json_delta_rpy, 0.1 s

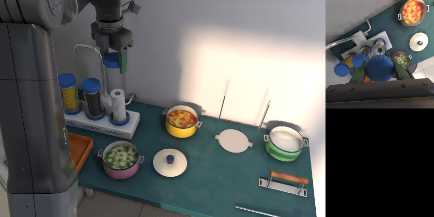R 587 60 1072, 0 0 -100, -42 -91 0, 58. Camera -82 -210 1602, 70 13 -70, 21 -98 4

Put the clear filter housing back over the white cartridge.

{"arm": {"position": {"x": -0.4, "y": -0.3, "z": -11.4}, "grip": 0.43}}
